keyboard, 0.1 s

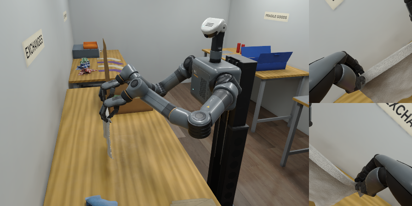R -277 550 1246, -25 96 -8, -93 -27 -25, 0, tips 14 36 124, 24 50 125, 6 52 125, -13 47 121. L -223 552 1042, -26 97 -4, 95 26 19, 0, tips 19 -45 120, 25 -61 125, 6 -60 125, -13 -54 120. Base. Camera 860, 1 41 91, 100 -1 0

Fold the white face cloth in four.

-
